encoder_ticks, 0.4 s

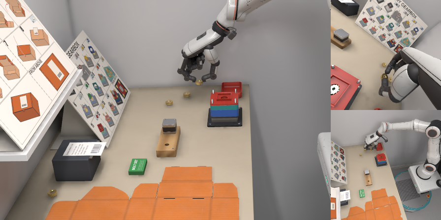R joints 46 18 102 32 46 -88, 563 -355 889, 2 0 -100, 100 0 2, 7, tips 25 47 155, 25 86 156, 9 64 89, -14 60 80, -31 60 73. Torso joints 405. Base. Camera 423 1433 1677, 13 -89 -44, -99 -11 -9
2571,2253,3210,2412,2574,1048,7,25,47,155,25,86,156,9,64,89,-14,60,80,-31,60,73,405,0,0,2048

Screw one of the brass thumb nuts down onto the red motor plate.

2555,2115,3359,2422,2551,1065,0,25,53,152,26,80,154,9,64,89,-15,60,80,-30,60,72,405,0,0,2048
